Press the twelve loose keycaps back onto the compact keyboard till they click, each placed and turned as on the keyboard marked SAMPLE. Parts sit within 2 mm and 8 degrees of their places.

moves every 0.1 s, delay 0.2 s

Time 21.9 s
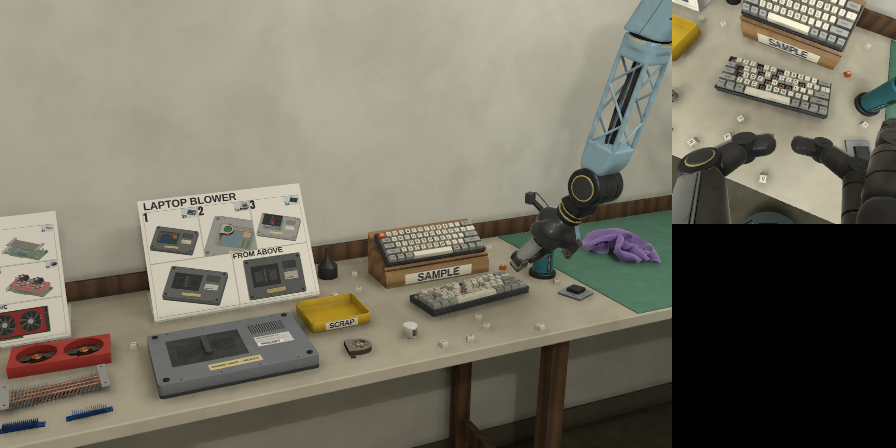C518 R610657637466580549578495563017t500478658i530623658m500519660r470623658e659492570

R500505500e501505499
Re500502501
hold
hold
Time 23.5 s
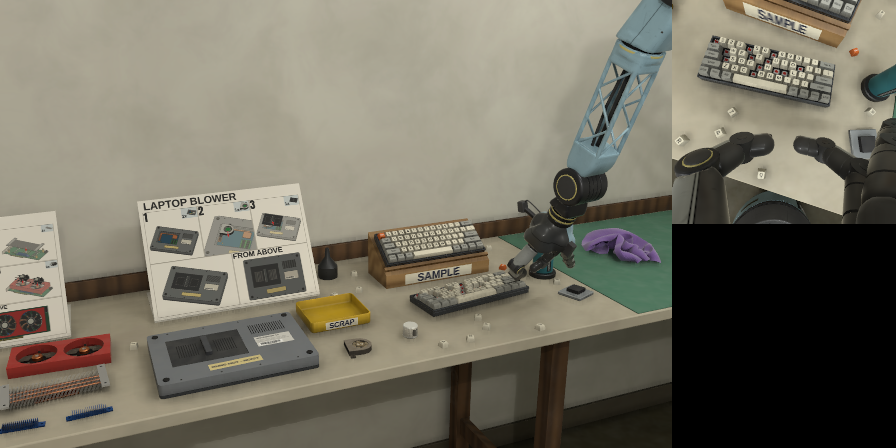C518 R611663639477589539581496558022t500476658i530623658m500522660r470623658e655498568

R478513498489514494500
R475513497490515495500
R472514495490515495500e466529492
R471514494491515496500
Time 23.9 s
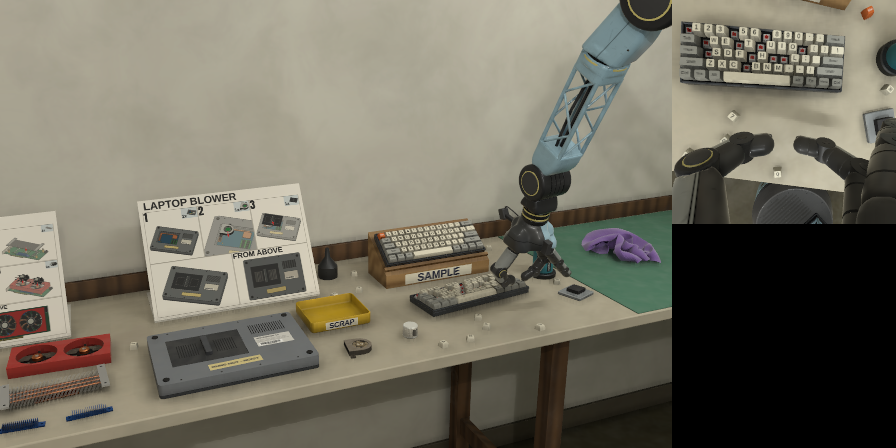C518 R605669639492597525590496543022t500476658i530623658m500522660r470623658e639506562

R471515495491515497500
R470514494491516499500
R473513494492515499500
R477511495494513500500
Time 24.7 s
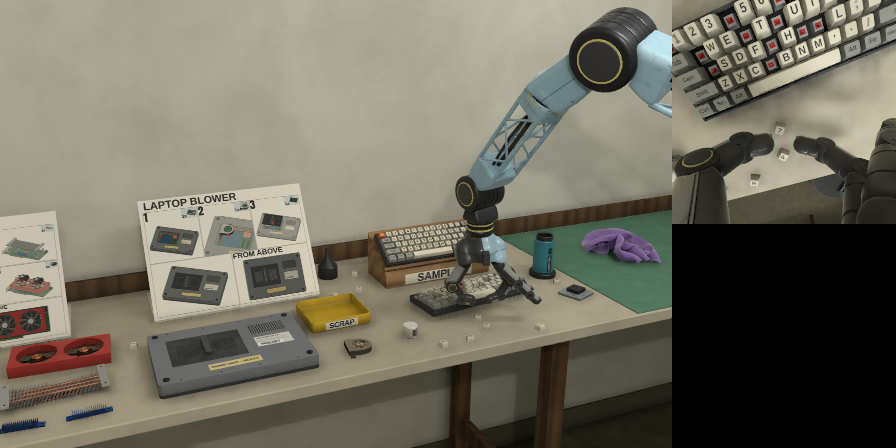C518 R584679633505600501600495503022t500476658i530623658m500522660r470623658e620528560

hold
hold
hold
hold
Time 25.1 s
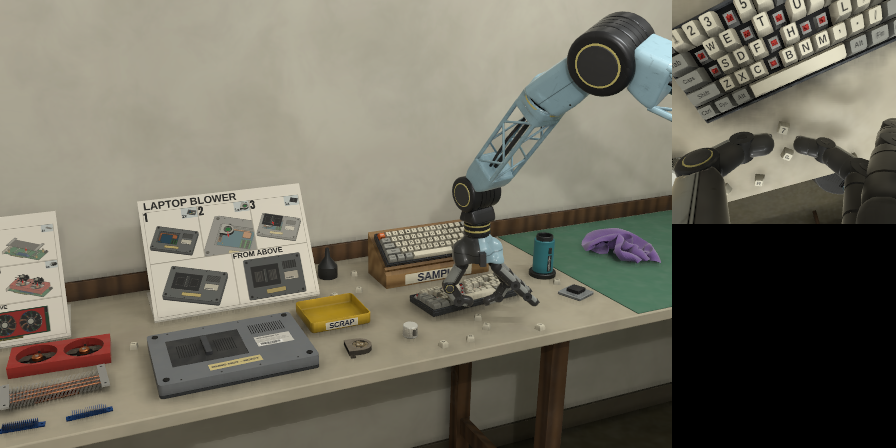C518 R583680633505600500600495501022t500476658i530623658m500522660r470623658e620530560

hold
R500504500500501500500
R501508500
R502514499500502500500
R502518499500503501500
R501517499
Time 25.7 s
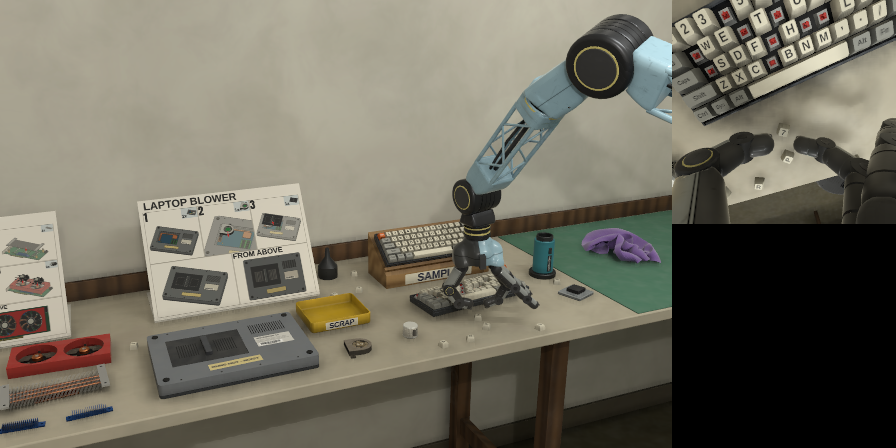C518 R583682633505600499600495500022t500476658i530623658m500522660r470623658e619531561

R501513500
R500509500
R500507500
R500504500
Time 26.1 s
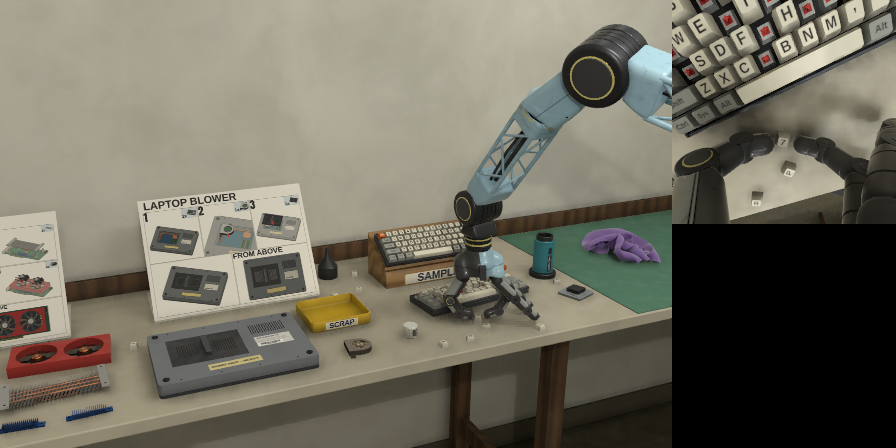C518 R584689633505600499600495498022t500476658i530623658m500522660r470623658e618535563

R501504500
Rt500498502
hold
R501503500
R501502500t500497503
R501500500m500501500
R501499500t500497503
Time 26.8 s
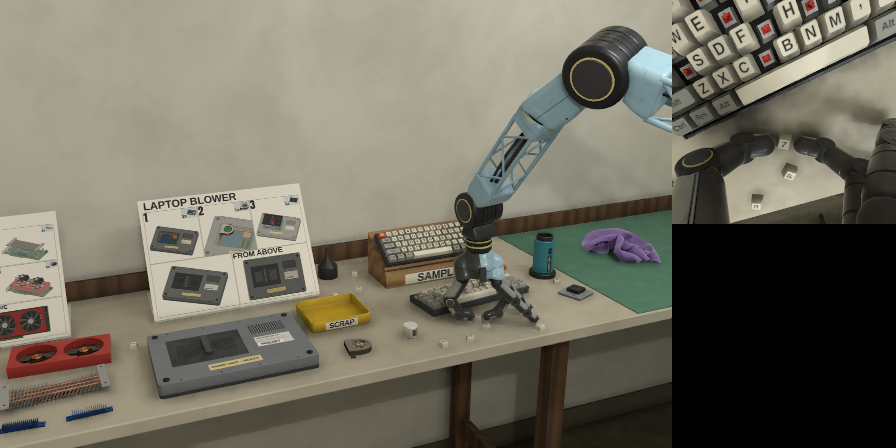C518 R583689633504600499600496498021t500477656i530623658m500522660r470623658e619536563

R500498500
Rt500501501m500498500
Rt500506500m500495500
Rt500506499
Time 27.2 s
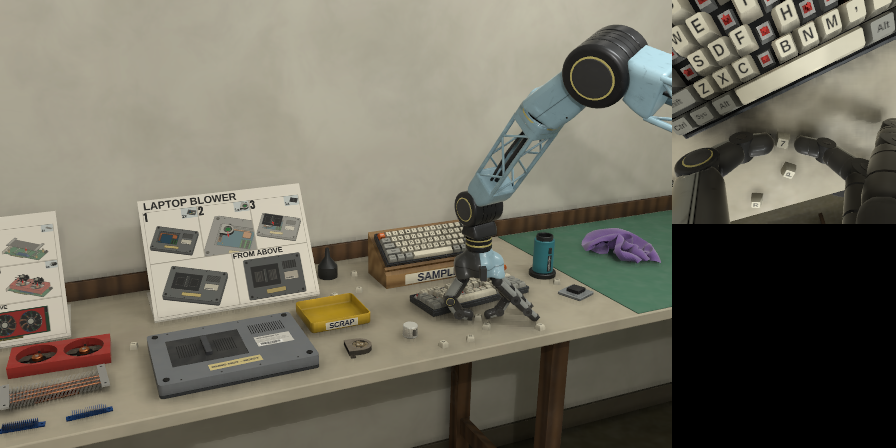C518 R583688633504600499600496498024t500475659i530623658m500522660r470623658e619535563

Rt500505499m500495500
Rt500504499m500495500
Rm500495500
Rt500498500m500499500
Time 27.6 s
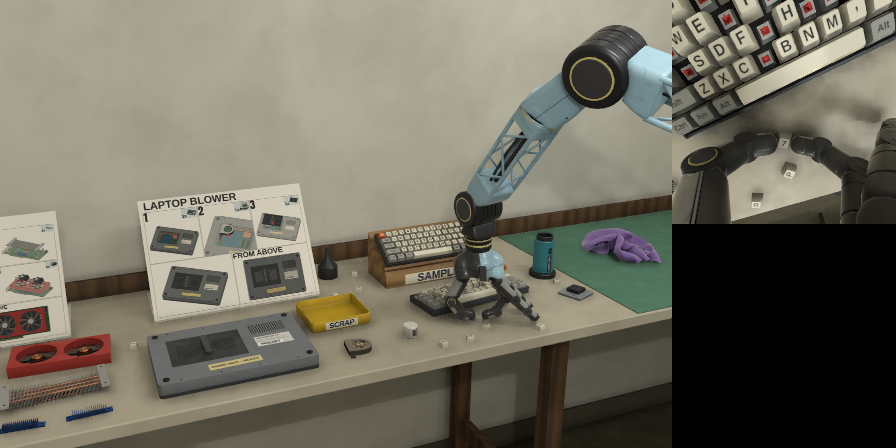C518 R583688633505600499600495498013t500480658i530623658m500517660r470623658e618535563

Rt500499499i500499500m500498499r500499500
Ri500498502r500498502
Rt500502499i500497502m500497499r500497502
Ri500499501r500499501
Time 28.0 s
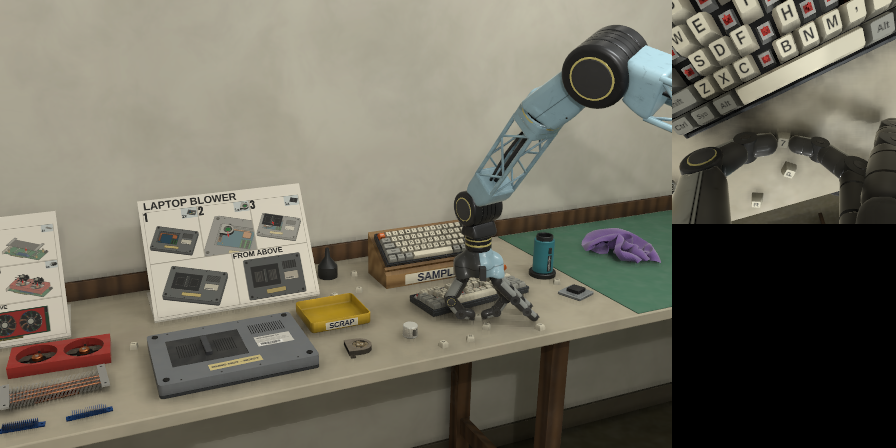C518 R583688633505600499600495498012t500480658i530621660m500515660r470621660e618535563

hold
Ri500501499r500501499
hold
R500497500
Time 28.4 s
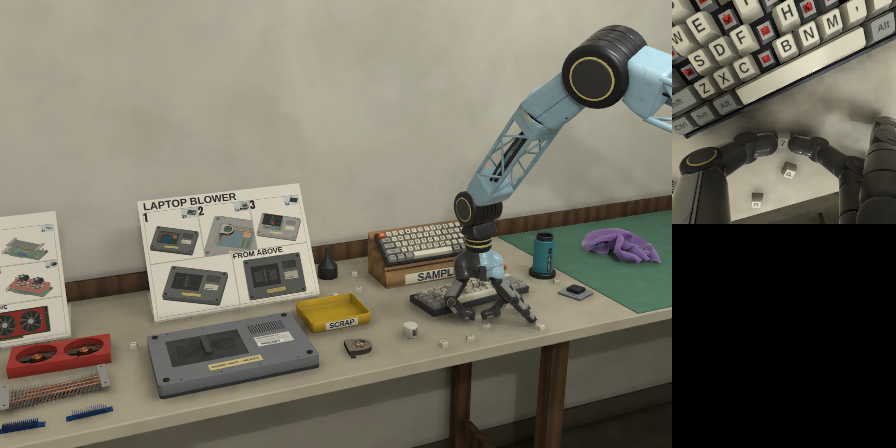C518 R583688633505600499600495498011t500480658i530618663m500515660r470618663e618535563

R500494501i500498501r500498501
R500488503500499500500t500502499i500497502r500497502
R500482507500498500500i500496503m500498499r500496503
R499477517500494500500i500497502r500497502
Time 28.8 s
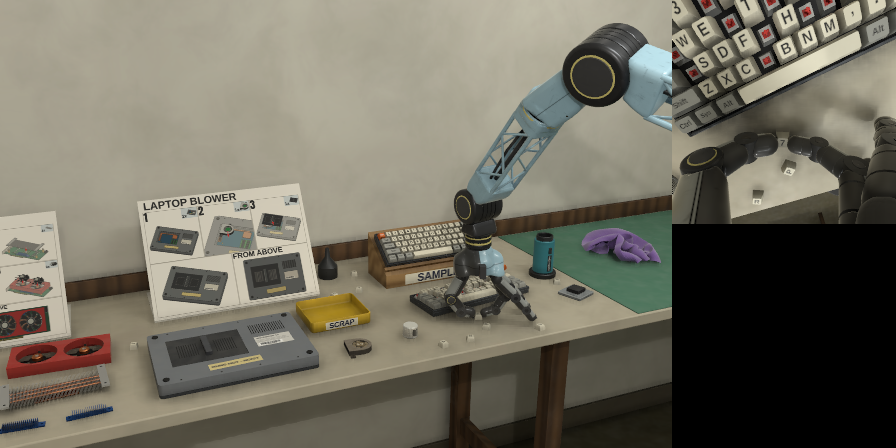C518 R583687633505600499600495498010t500481658i530617664m500514660r470617664e619534562

R498475527500490500500
R497477534500488500500
R497481536500487500500
R497491538500486500500
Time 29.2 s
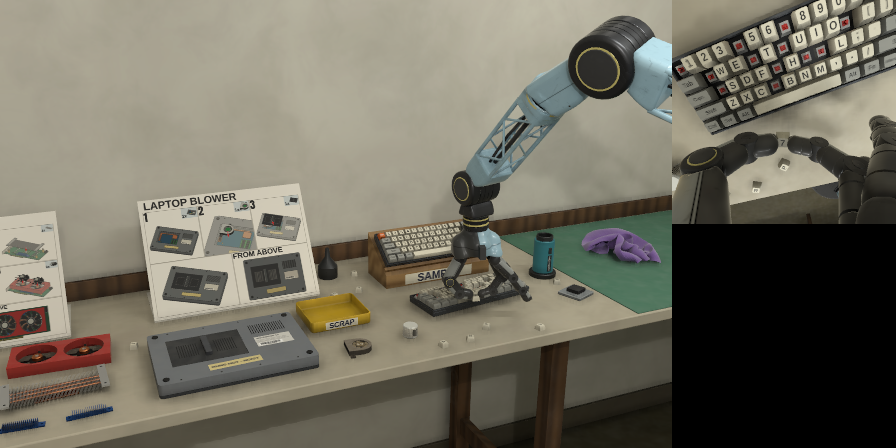C518 R582677642504600500600496509010t500481658i530613666m500514660r470613666e621531564

R496500541500486500500
R496506541500486500500
R496507540500486501500
R497506533500488501500
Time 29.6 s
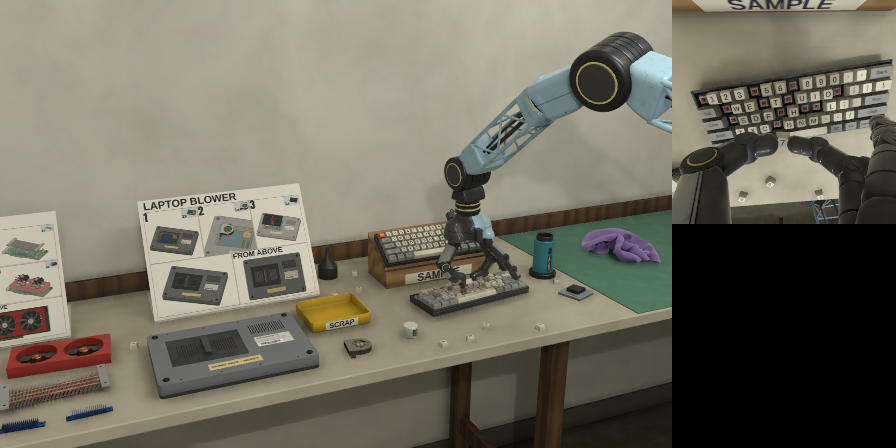C518 R581674658505600501596496529010t500481658i530613666m500514660r470613666e625539573

R498505525501491501500
R498503516501495501500
R499501509501497501500
hold
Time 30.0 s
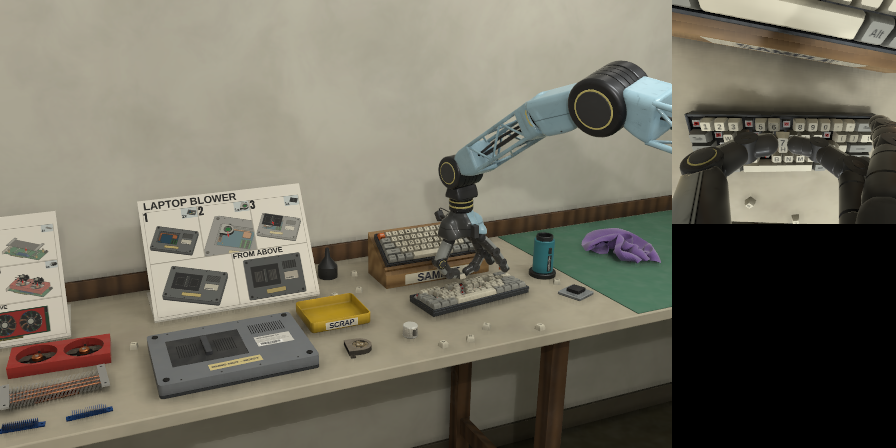C518 R579677671504600501590496544010t500481658i530613666m500514660r470613666e629552582

R500501500
hold
hold
hold
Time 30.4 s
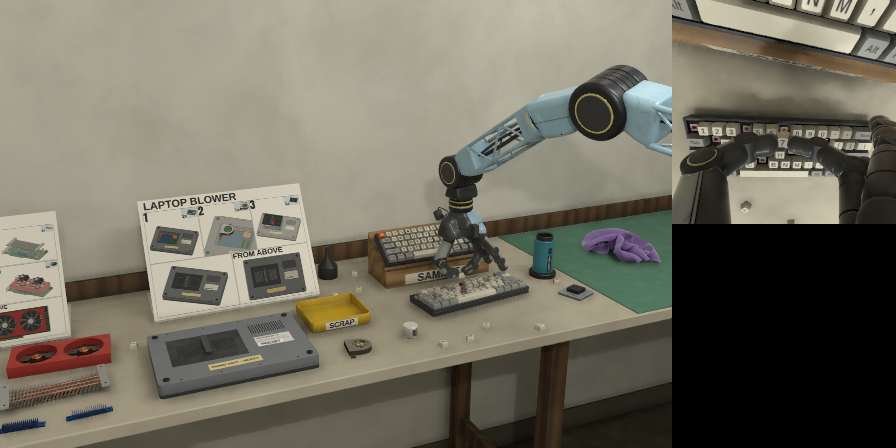C518 R579677673503600502589497545010t500481658i530613666m500514660r470613666e630554584

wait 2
R501503500
R502506500
R502509499
R501509499
R501508500
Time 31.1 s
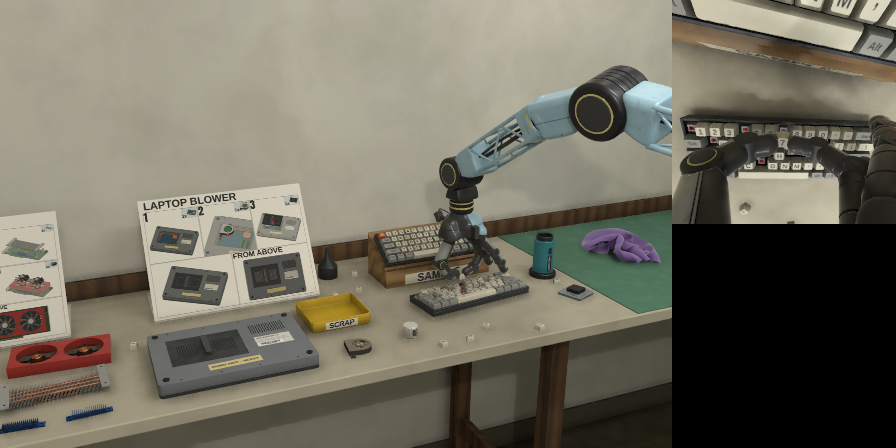C518 R580678673503600502589497545010t500481658i530613666m500514660r470613666e630554584

R500505501t500501500
R500502500m500499500
Rt500499500m500501500
hold
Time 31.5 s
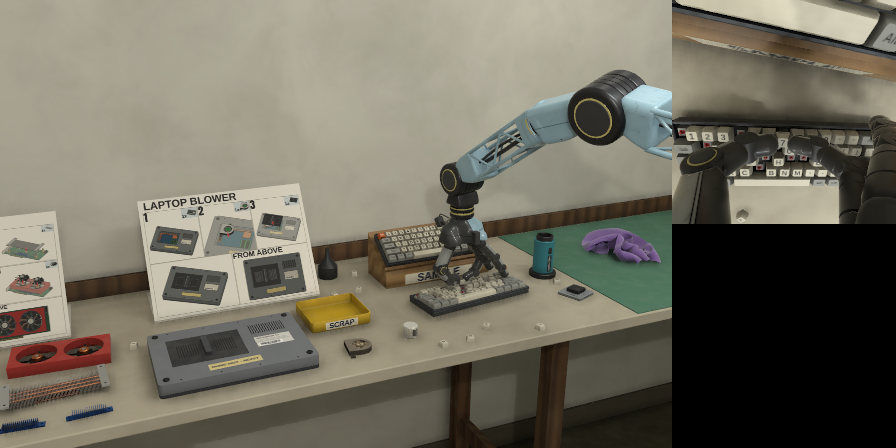C518 R580681673503600502589497545010t500481657i530613666m500514660r470613666e630556584

Rt500498500m500501500
Rt500497501m500501500
Rt500496501m500503500
Rt500496501
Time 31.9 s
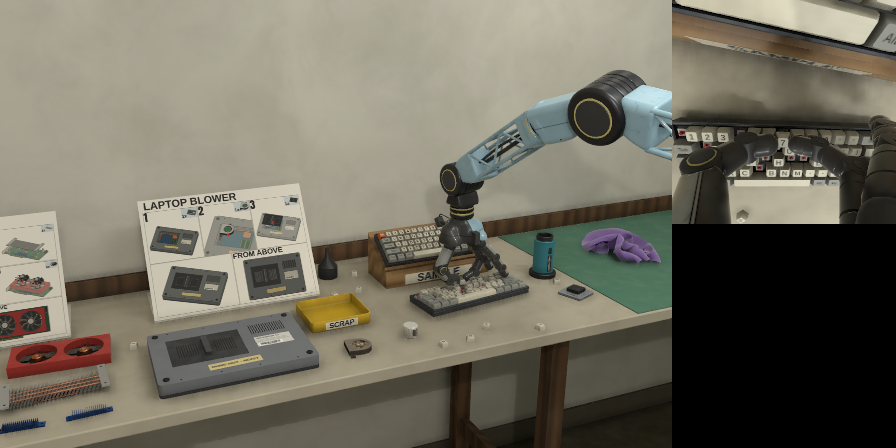C518 R580681673503600502589497545011t500481657i530613666m500515660r470613666e630556584

Rt500496501m500502500
Rt500496501
hold
Rr500499501
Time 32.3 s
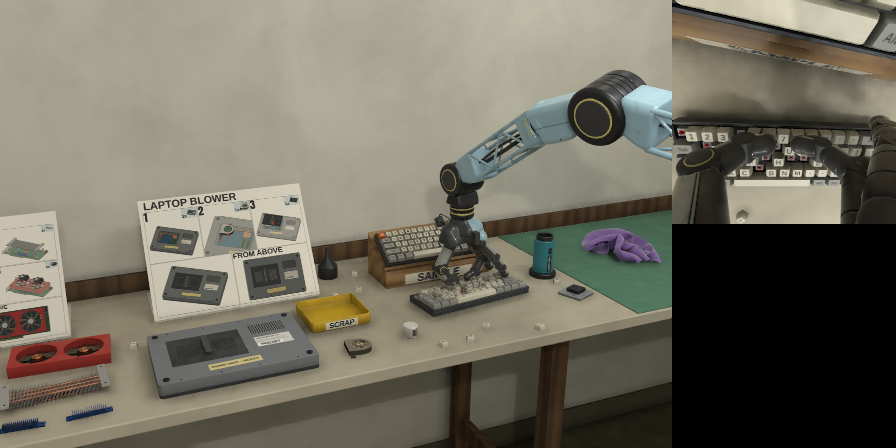C518 R580681673503600502589497545017t500478657i530613666m500518660r470613666e630556584

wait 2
R501498500500500498500t500498502
R503494501501500497500
R507493503502500495500t500500501i500501499m500501500r500501499
R512494505503500494500t500503500i500506495r500507495
R511498505503500495500i500509493r500509493
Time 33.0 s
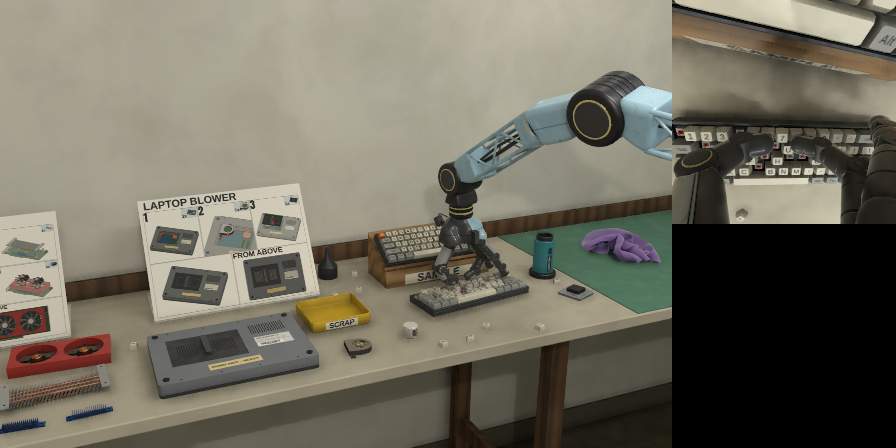C518 R580680673505600502589494545019t500475658i530613666m500518660r470613667e629556583

R508500504t500503499i500509493m500501500r500509493
R503502502r500506495
R500505500500500499500i500504497
R499508499r500502498
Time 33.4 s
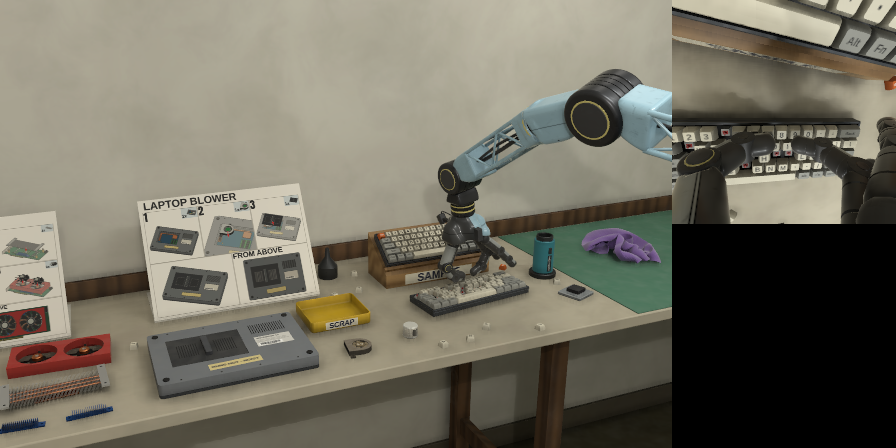C518 R585679675511599506588487545018t500478658i530621660m500519660r470620661e628556582

R499510499
hold
Rt500499502
R501505500t500498503
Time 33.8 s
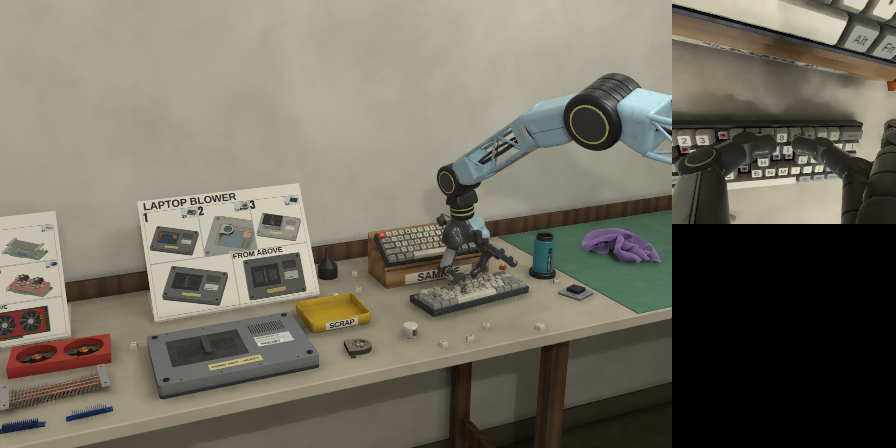C518 R584681675512599506588487545016t500480656i530625657m500519660r470624658e627558582

hold
Rt500497504
R501502500
R501498498500501499500
R499492491500503500500t500496504
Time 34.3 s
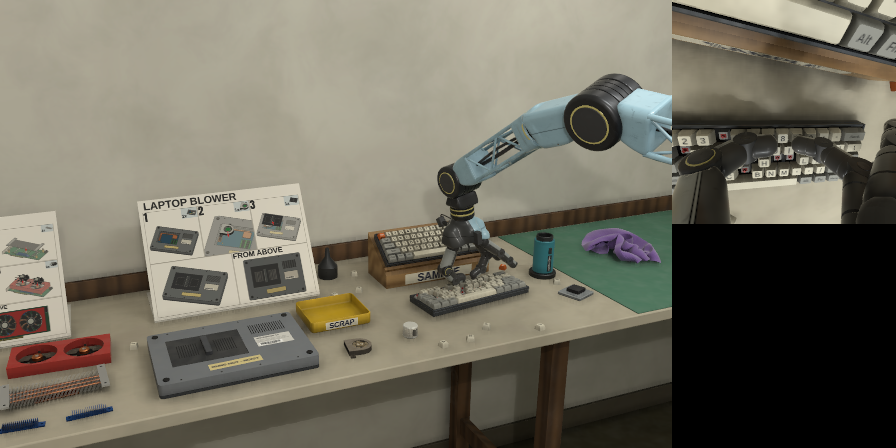C518 R584681675512599506588487545016t500480656i530625657m500519660r470624657e627558582

R497487480500505500500
R494483467500508501500t500499500
R492483457500510501500t500501499e491459475
R491485451499511501500t500502498e491459472
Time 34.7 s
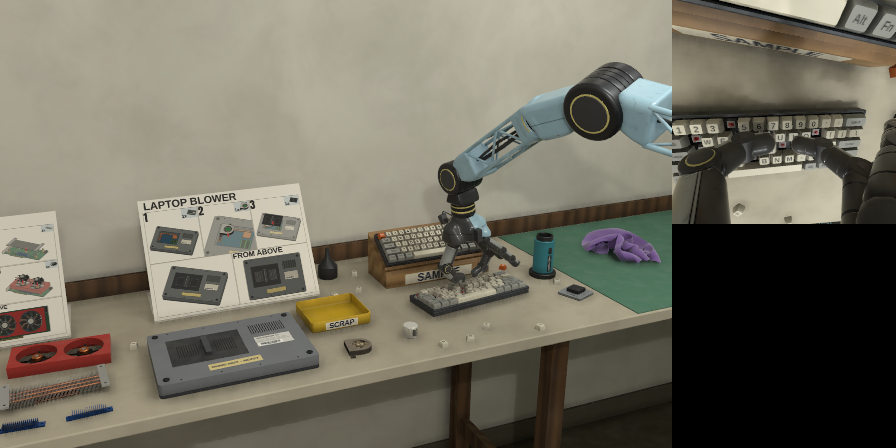C518 R584677669512599505591487540019t500477660i530625657m500519660r470624657e626553580

R491487448499512502500
R491492447499513502500
R491497446499513502500
R491503447499512501500
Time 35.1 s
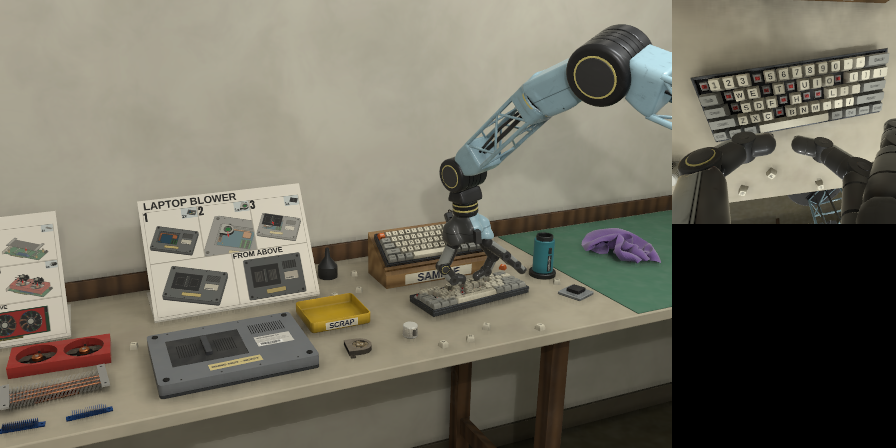C518 R580671645509600503597491522018t500478658i530625657m500519660r470624657e621532564

R491507448499512501500
R490511449499512502500
R491513451499512502500
R493513457499510501500
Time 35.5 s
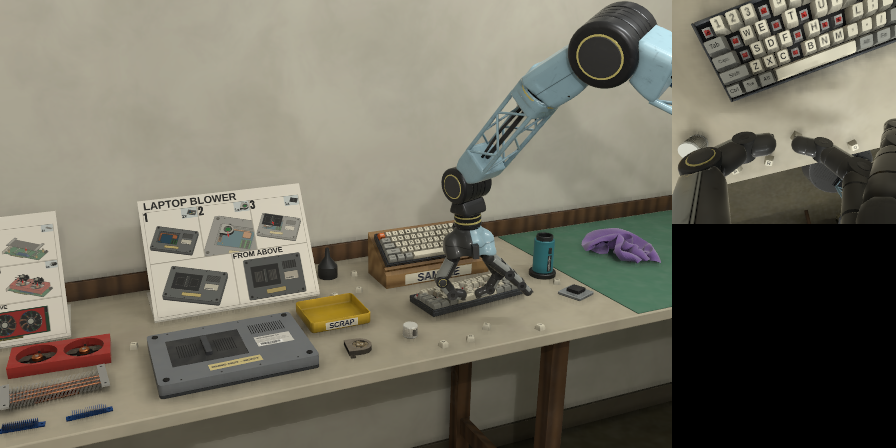C518 R577673625507600501600493506018t500478658i530625657m500519660r470624657e618525554

R494512466500508501500
R496508478500505501500
R498505487499503500500
R499502495499501500500
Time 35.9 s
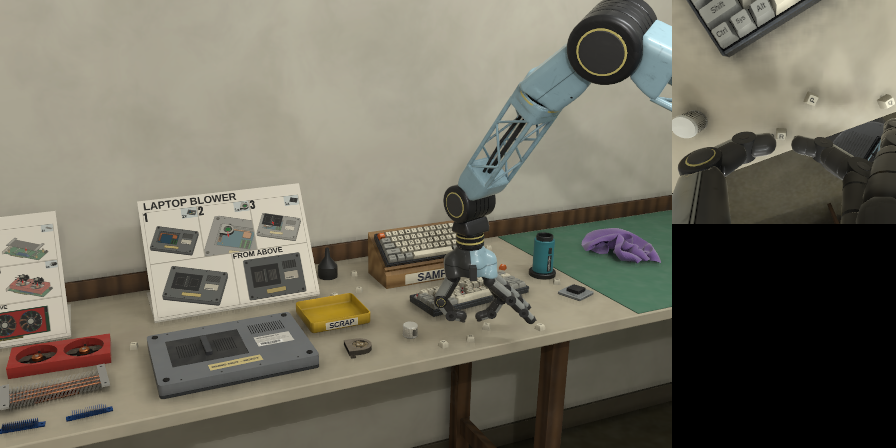C518 R574679608505600500600495492018t500478658i530625657m500519660r470624657e613523545

hold
hold
hold
hold
hold
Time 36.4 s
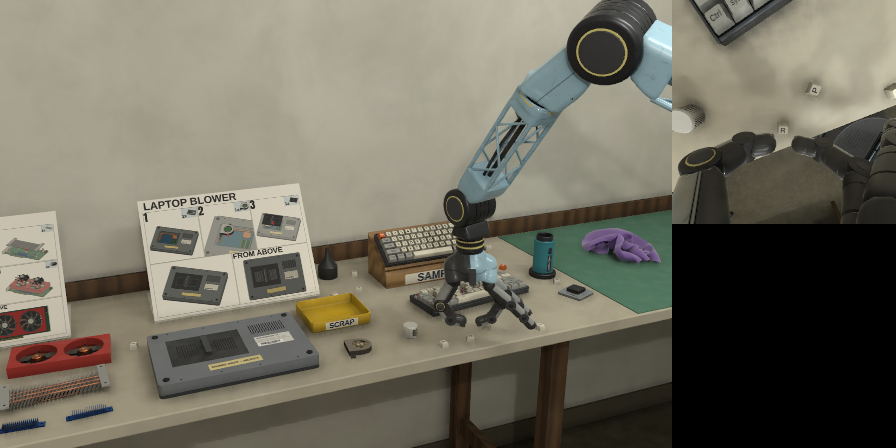C518 R574679606505600499599495490018t500478658i530625657m500519660r470624657e613523543

hold
R500502499
R501505499
R501510500
R501514500
R501516500
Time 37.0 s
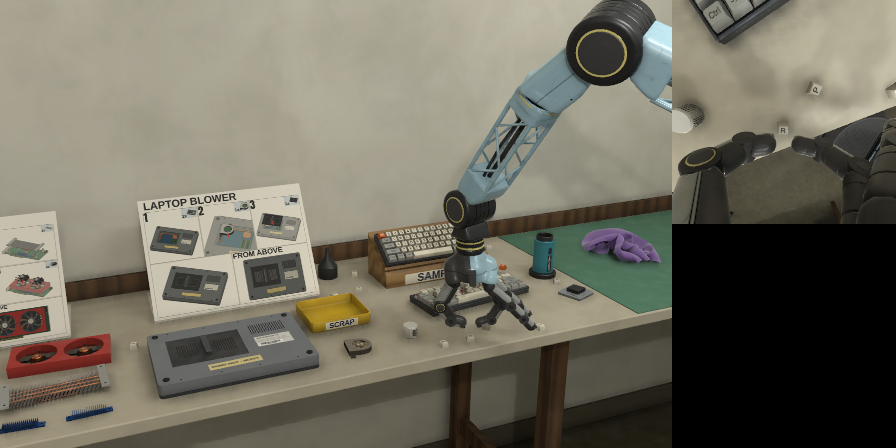C518 R574680606505600499599495490018t500478658i530625657m500519660r470624657e612523543

R500515500
R500511500
R500507500
hold
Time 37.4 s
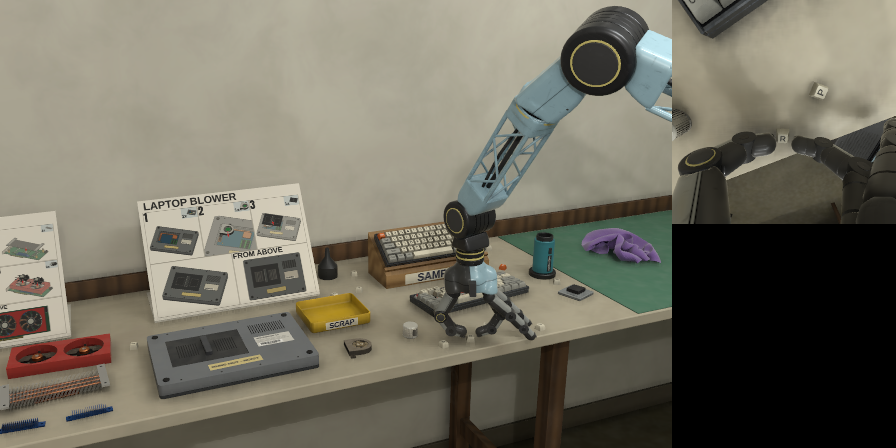C518 R574687606505600499599495490018t500478658i530625657m500519660r470624657e611528545

hold
Rt500502500m500498500
Rt500505500m500495500
Rm500495500
Rt500505500m500495500
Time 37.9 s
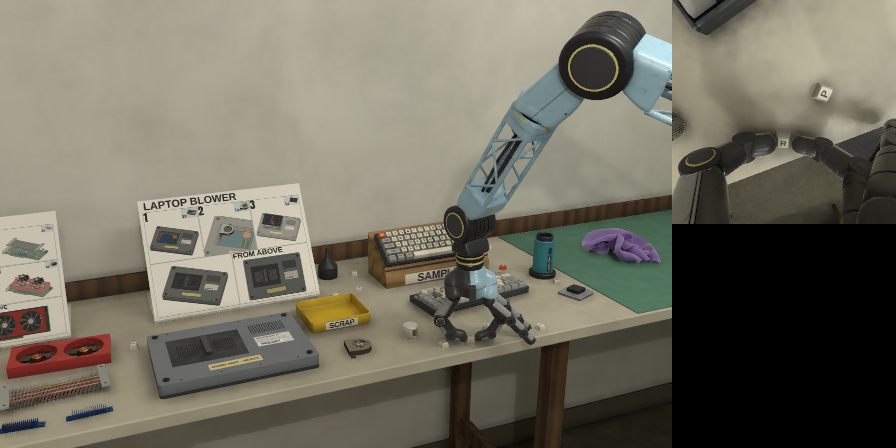C518 R574688606505600499599495490016t500479658i530625657m500519660r470624657e611529546

Rt500500499m500499499
Ri500497503m500497498r500496503
Rt500500498i500495504r500493506
Rt500502499i500495504m500496499r500493506
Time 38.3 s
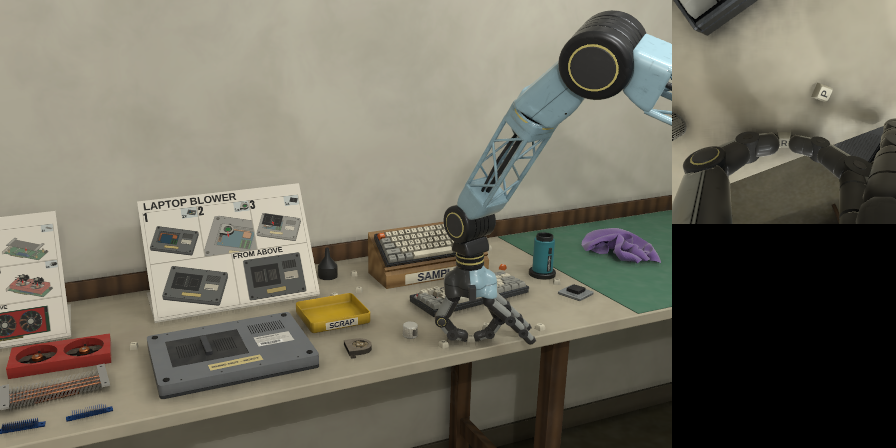C518 R574688606505600499599495490010t500482659i530625657m500516661r470624657e611529546

Ri500496503m500497499r500494505
Ri500495504r500495504
Ri500494504r500496503
hold
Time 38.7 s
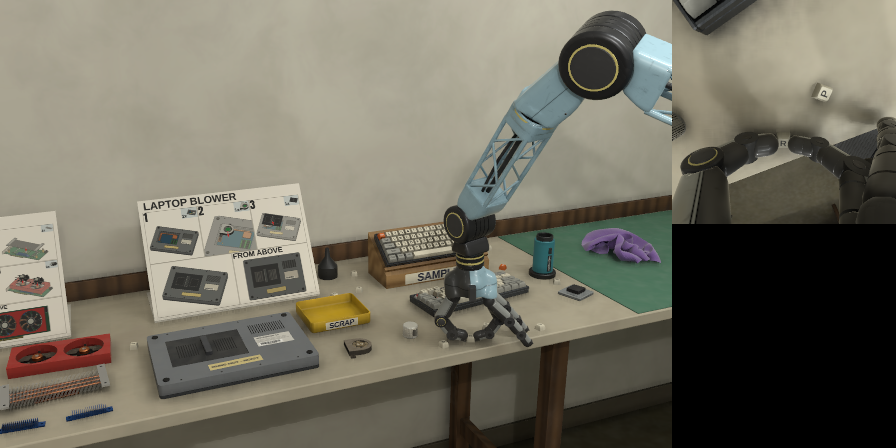C518 R574688606505600499599495490010t500481658i530619662m500515660r470617664e611529546

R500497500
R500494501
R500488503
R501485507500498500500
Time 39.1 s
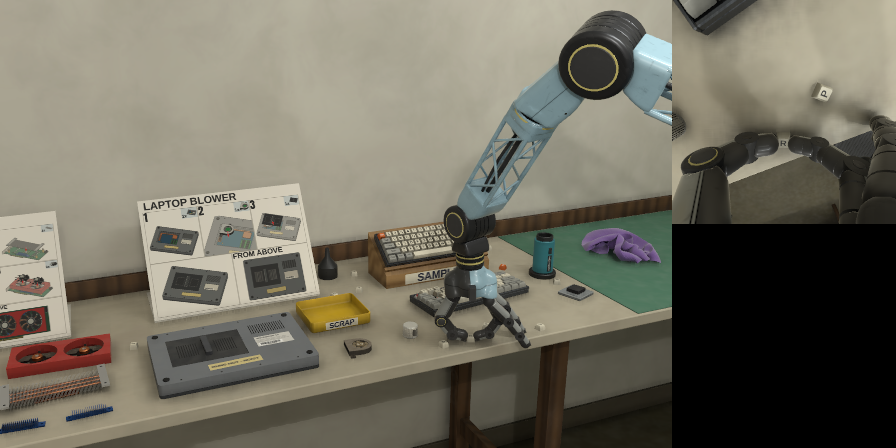C518 R574688606505600499599495490010t500481658i530613666m500515660r470614666e611528545

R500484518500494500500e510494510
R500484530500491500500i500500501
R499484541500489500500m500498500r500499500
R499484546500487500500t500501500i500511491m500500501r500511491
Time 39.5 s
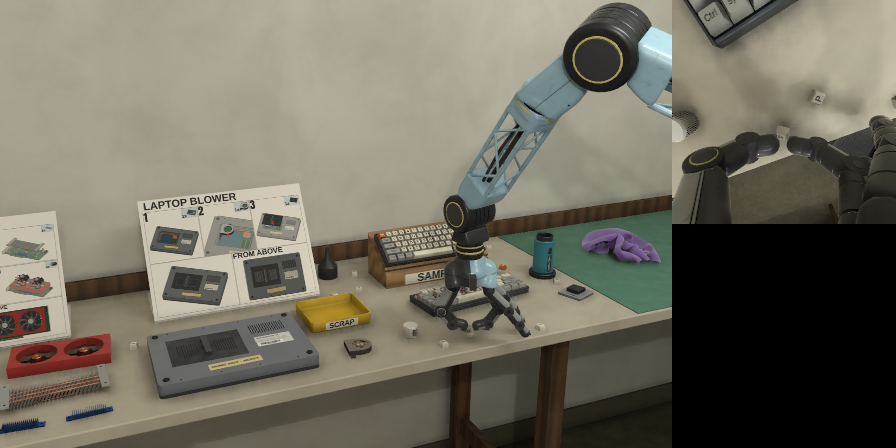C518 R574682610505600500600495494007t500483658i530613666m500513659r470614666e613526547

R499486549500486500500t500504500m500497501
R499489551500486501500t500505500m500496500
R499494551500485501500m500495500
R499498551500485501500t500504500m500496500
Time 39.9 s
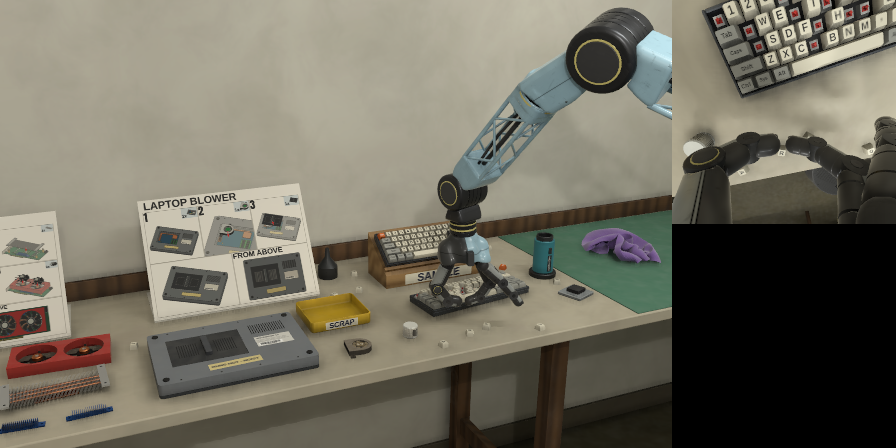C518 R573676629505600500599495513005t500484658i530620660m500512660r470621660e618529557

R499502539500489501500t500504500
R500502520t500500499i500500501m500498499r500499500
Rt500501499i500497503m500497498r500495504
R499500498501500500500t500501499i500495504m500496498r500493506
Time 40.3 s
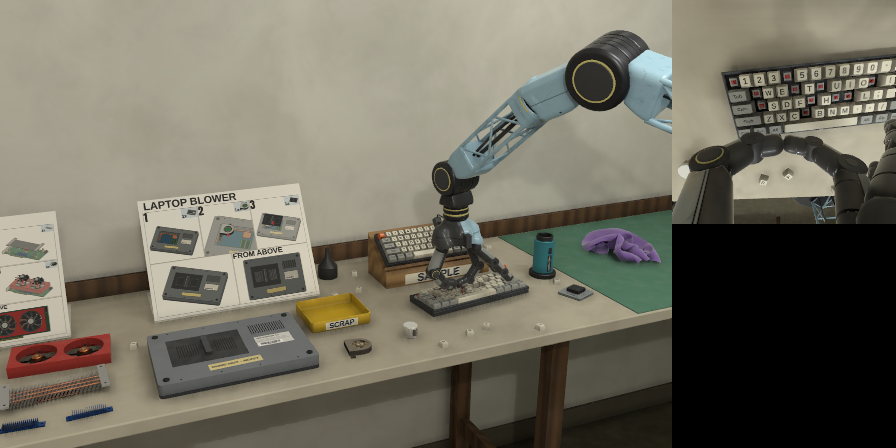C518 R572674649504600500595496532000t500488658i530624657m500508661r470624657e622539570

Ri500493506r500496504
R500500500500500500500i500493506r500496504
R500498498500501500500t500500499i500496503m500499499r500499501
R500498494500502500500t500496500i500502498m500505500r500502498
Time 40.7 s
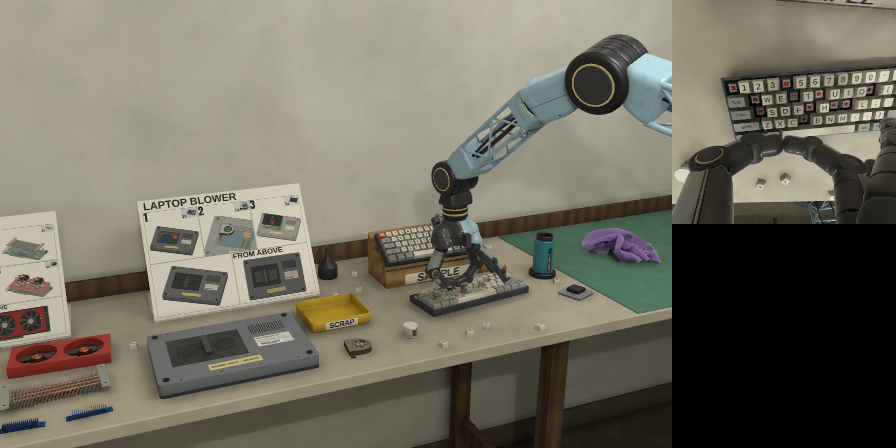C518 R572675650504600501594496533000t500488658i530620660m500507660r470619662e622539570

R501497485500504500500t500492501i500507494m500510500r500506495
R502495475500506500500t500491501i500508493m500511500r500507494
R502495464500509500500t500494500
R502498455500511499500
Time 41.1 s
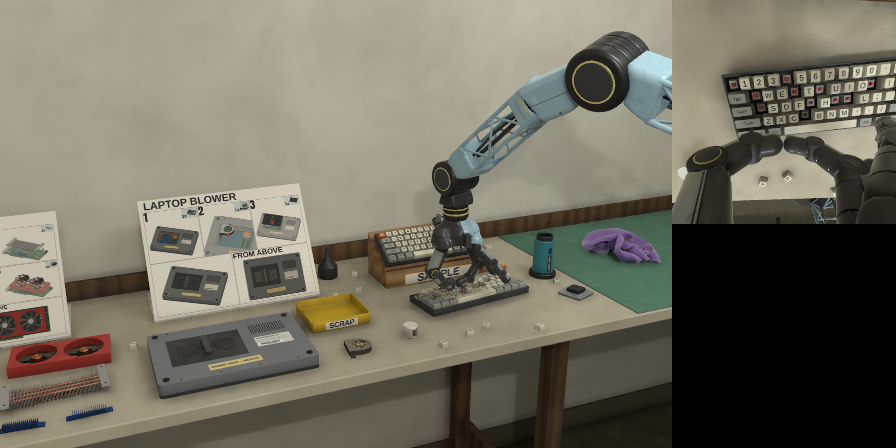C518 R572674647504600500595496530003t500485658i530619661m500511660r470620661e622537568

R502504451500512499500
R502509451500512499500
R502512457500511499500
R501513465500509499500
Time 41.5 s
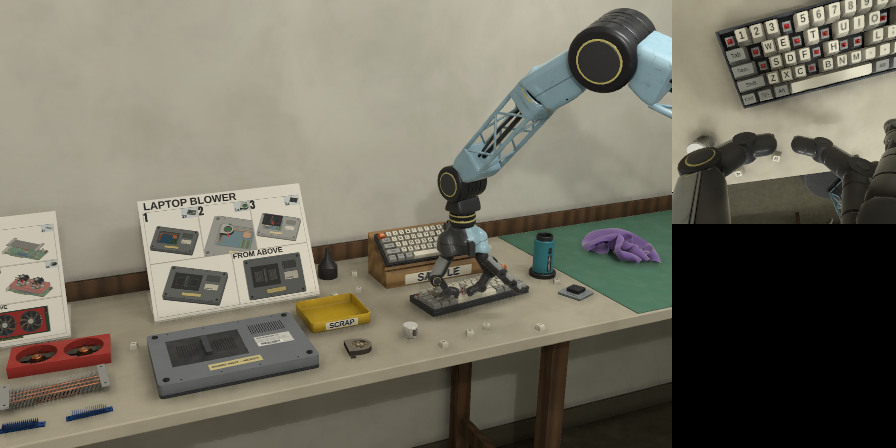C518 R573674629504600500599496516016t500479658i530624657m500519660r470624657e619527557

R501511476500506499500
R501507486500503500500
R501503494
hold
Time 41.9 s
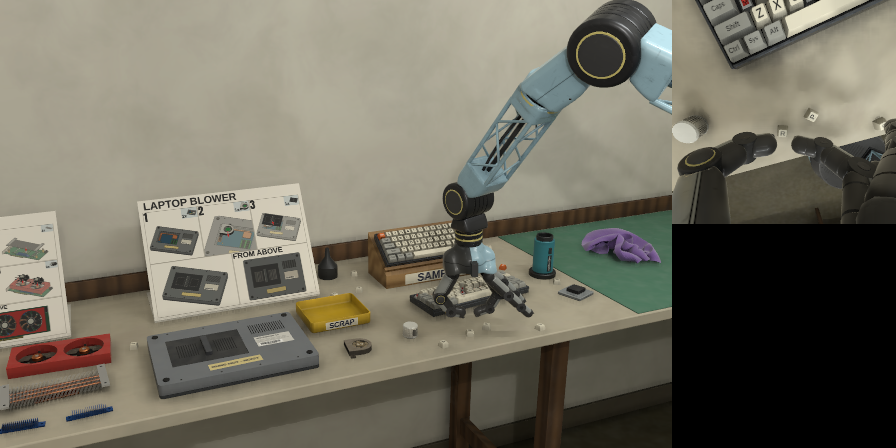C518 R575679614505600500600495502017t500479658i530624657m500519660r470624658e614524548

hold
hold
R500500500
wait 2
R500502500
R500505500
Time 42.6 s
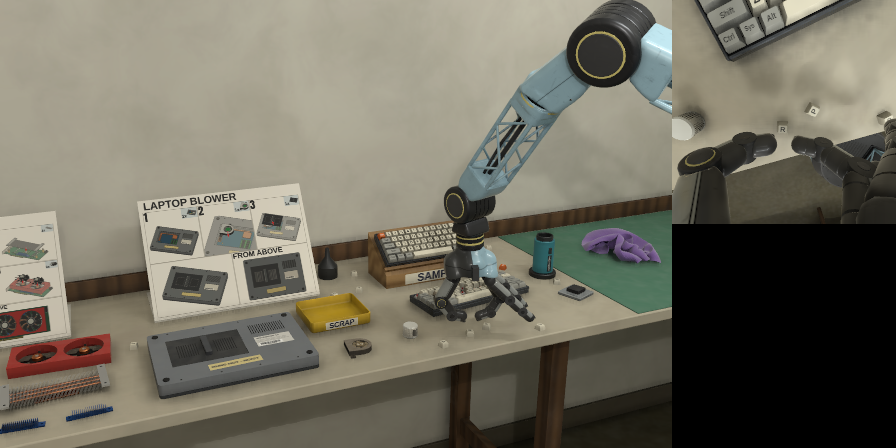C518 R575680613505600500600495501017t500479658i530624657m500519660r470624658e614524547

R500510500
R500514501
R501516501
R501515500
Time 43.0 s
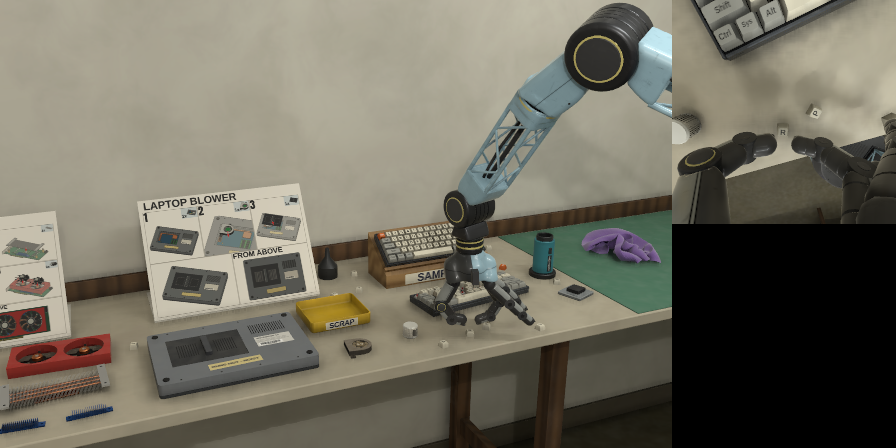C518 R575683613505600500600495501017t500479658i530624657m500519660r470624658e614526548

R500511500
R499506500
hold
hold
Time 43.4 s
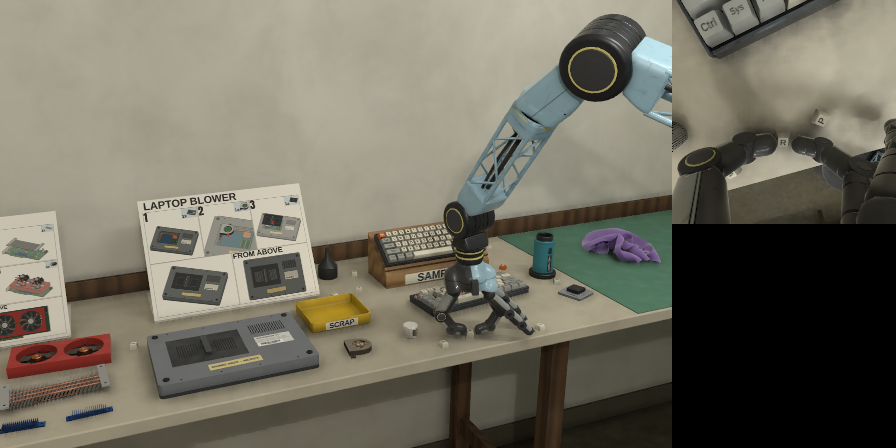C518 R575688613505600500600495501017t500479658i530624657m500519660r470624658e612530550

Rt500503500m500498500
Rt500506500m500495500
hold
Rm500495500
Rt500500499i500499501m500498498r500499500
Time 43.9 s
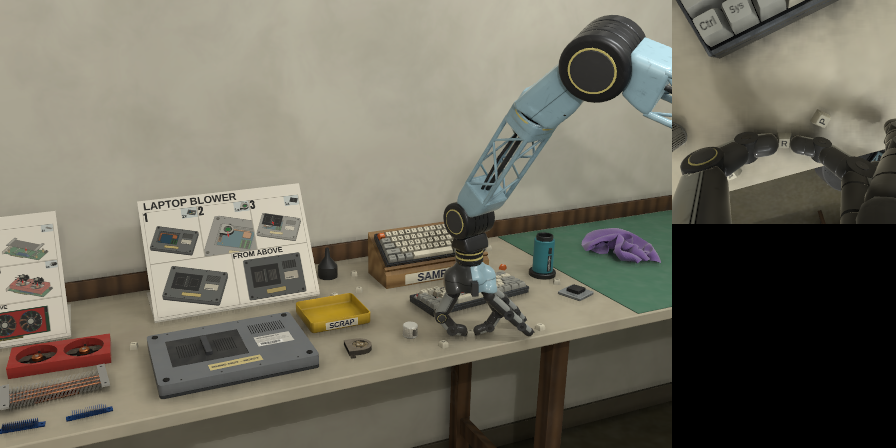C518 R575688613505600500600495501011t500482658i530624657m500517660r470624658e612531550

Ri500497503r500498502
Ri500496503m500498498r500497503
Rt500501499i500495504m500497499r500498501
Ri500495504r500498501
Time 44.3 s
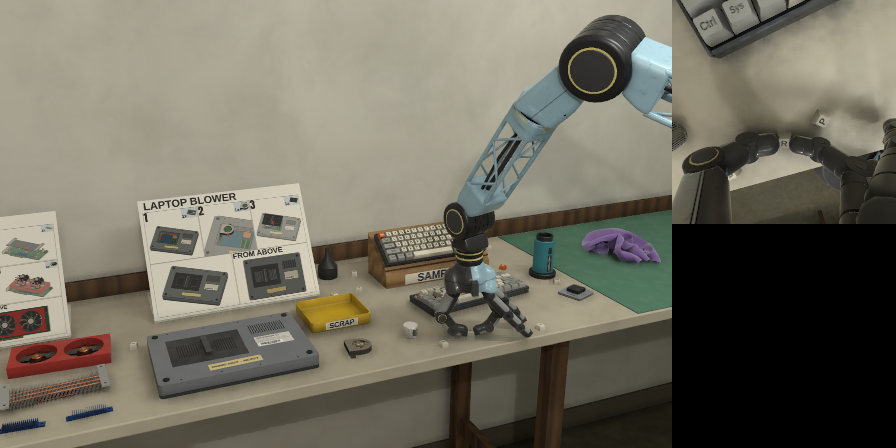C518 R575688613505600500600495501011t500482658i530623658m500516660r470621661e612530550

Rr500498502
Ri500497503r500495504
Ri500496503m500498499
R500497500i500495504r500497502
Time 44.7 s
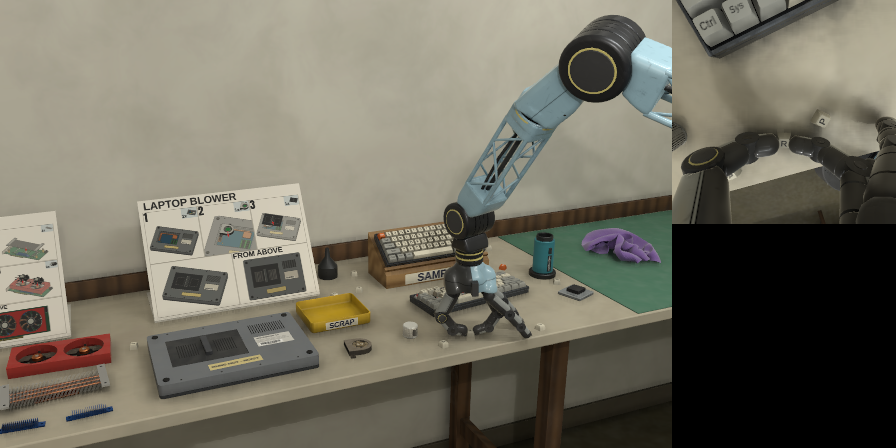C518 R575688613505600500600495501010t500482658i530618662m500516660r470619662e612531550

R500493500r500499501
R500487503r500499501
R500482509500498500500
R499481522500494500500r500501499
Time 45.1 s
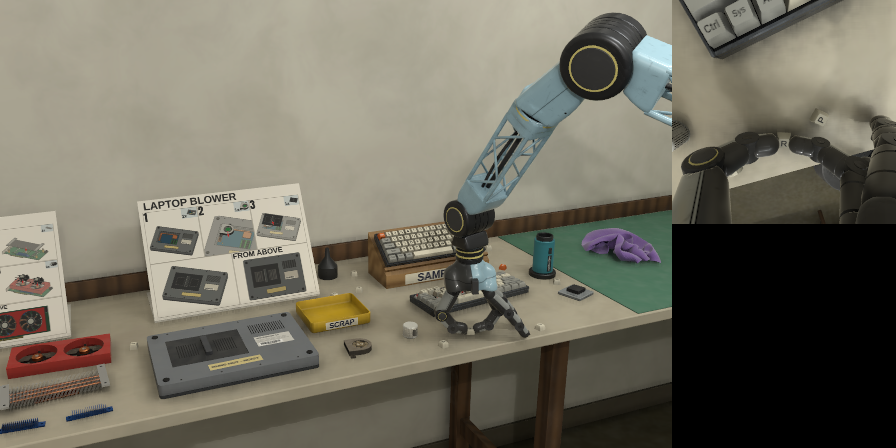C518 R575687613505600500600495501010t500482658i530613666m500516660r470615665e612530550

R499483534500491500500
R498485544499489500500e513508526
R498485550499487500500r500499500e515512531
R498487553500486500500e515516531
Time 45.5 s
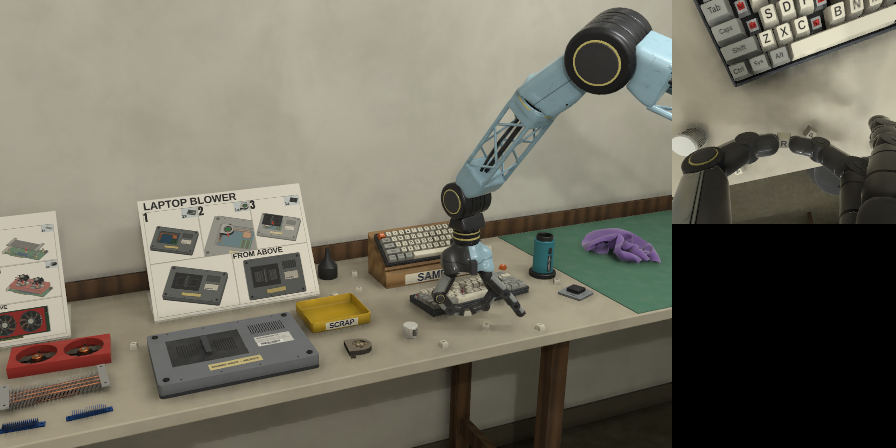C518 R574679624505600501599495511010t500482658i530613666m500516660r470615665e615528553

R498491552500486500500r500498501
R498499549500487501500
R498504547500488501500
R499507539501490501500
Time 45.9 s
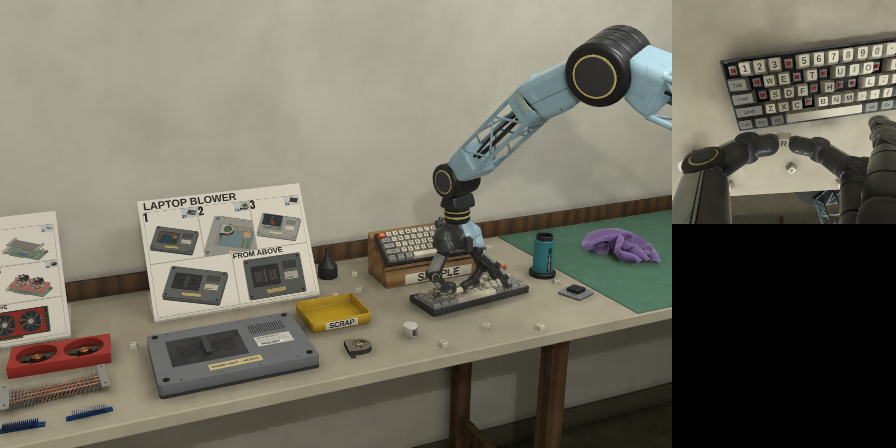C518 R572674646505600501595495531010t500482658i530613666m500516660r470613665e621535566

R498506530501492501500
R498504519500495501500
R499502511500497501500
R500501504
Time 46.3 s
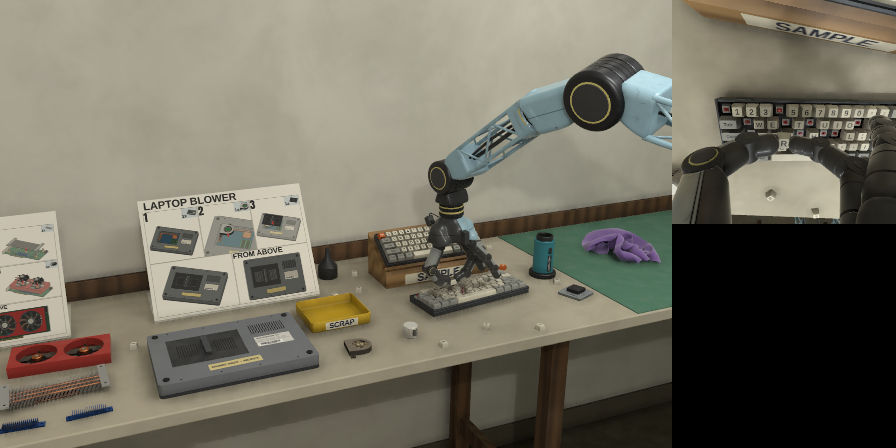C518 R572677661504600501590496544010t500482658i530613666m500516660r470613666e625548576

R500500501
hold
hold
hold
